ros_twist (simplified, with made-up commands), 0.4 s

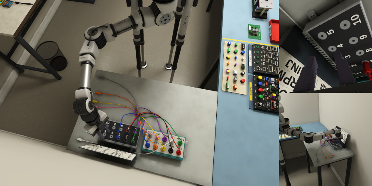R 826 -268 93, 31 22 -93, -85 49 -16, 31. Base. Camera 967 -36 952, -39 -7 -92, -6 100 -5

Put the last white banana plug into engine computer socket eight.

twist: {linear: {x: 0.013, y: -0.108, z: 0.005}, angular: {x: -0.87, y: 0.11, z: 0.56}}
gripper: {position: 0.034}
cmd_vel: {linear: {x: 0.000, y: 0.000}, angular: {z: 0.000}}
